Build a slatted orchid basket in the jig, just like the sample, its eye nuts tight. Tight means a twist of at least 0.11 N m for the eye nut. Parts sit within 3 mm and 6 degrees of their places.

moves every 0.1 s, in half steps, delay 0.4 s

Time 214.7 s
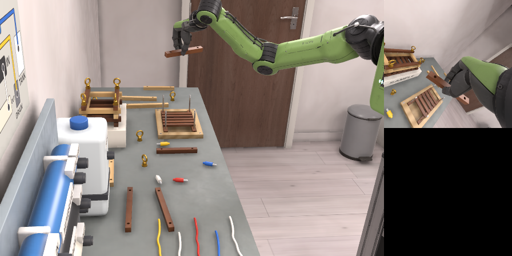C525 R495602632494596526443475578012t515534625i521561626m503561627r490540566e569604623

hold
R495522507496506500500
R488546516492514499500
R483568524488520499500
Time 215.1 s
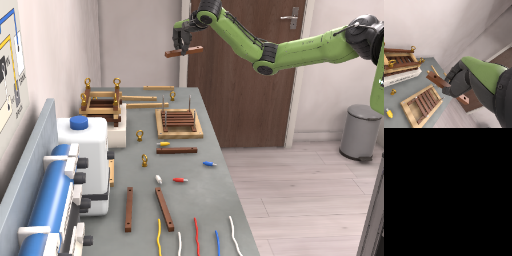C525 R495602632494596526443475578012t515534625i521561626m503561627r490540566e569604623

R483578528488524501500
R489586529488526501500
R496588531490526499500
R500586530492526499500
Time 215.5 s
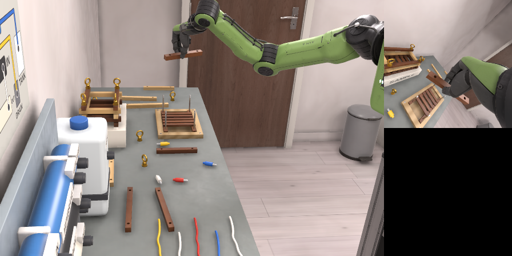C525 R494607633496597523447478582012t515534625i521561626m503561627r490540566e569605623

R504588532492526499500
R510586531494526501500
R514582529494524501500
R515572524496522500500
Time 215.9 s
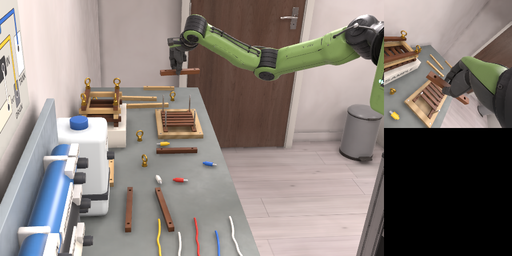C525 R492624639499599515462486592012t515534625i521561626m503561627r490540566e569609621

R514556518498516500500
R509530511498510500500
R504510503
R502498500500500500500
